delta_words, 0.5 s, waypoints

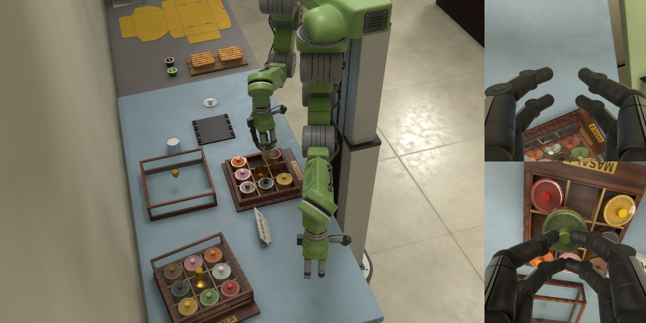R -11 1256 1358, 0 100 0, 44 0 -90, 9, tips 19 -12 145, 18 12 146, -18 4 143, -18 -5 143. L 115 1251 845, 0 100 0, -11 0 -99, 28, tips 19 22 147, 18 -22 147, -18 -21 147, -18 21 147. Base. Camera 1408, -5 70 71, 100 7 0

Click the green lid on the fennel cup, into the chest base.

R left 1 tipaway 1 close 9t499530482i500458471m500468476r500533475 L left 1 tipaway 0 close 1i500500500m500500500r500500500 B472528500
